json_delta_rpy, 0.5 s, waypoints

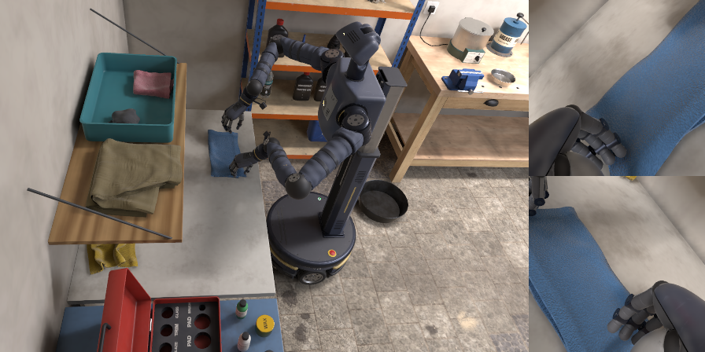R 497 -133 865, 0 0 -100, 86 51 0, 29, tips 15 25 124, 21 69 126, 4 69 125, -13 70 121, -27 72 109. L 474 107 824, 5 0 -100, -99 12 -5, 28, tips 15 -25 125, 21 -68 125, 4 -69 125, -12 -69 122, -28 -71 109. Base. Camera 673 1385 2204, -16 -66 -73, -99 9 13

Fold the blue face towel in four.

{"right": {"position": {"x": 0.0, "y": 0.0, "z": 0.1}, "thumb": {"thumb_x": -0.4, "thumb_y": 0.7, "thumb_z": 0.6}, "index": {"index_x": -0.5, "index_y": 0.3, "index_z": -0.7}, "middle": {"middle_x": 0.0, "middle_y": 0.1, "middle_z": 0.0}, "ring": {"ring_x": 0.0, "ring_y": 0.1, "ring_z": 0.0}, "little": {"little_x": 0.1, "little_y": 0.1, "little_z": 0.0}}, "left": {"position": {"x": -0.1, "y": 0.1, "z": -6.6}, "thumb": {"thumb_x": 0.1, "thumb_y": -0.4, "thumb_z": -0.8}, "index": {"index_x": -0.1, "index_y": 0.3, "index_z": 0.7}, "middle": {"middle_x": 0.0, "middle_y": -0.3, "middle_z": 0.0}, "ring": {"ring_x": 0.0, "ring_y": -0.3, "ring_z": 0.0}, "little": {"little_x": 0.1, "little_y": 0.2, "little_z": 0.0}}, "base": {"forward": 0.1, "left": 0.0, "turn_left": 0.0}}
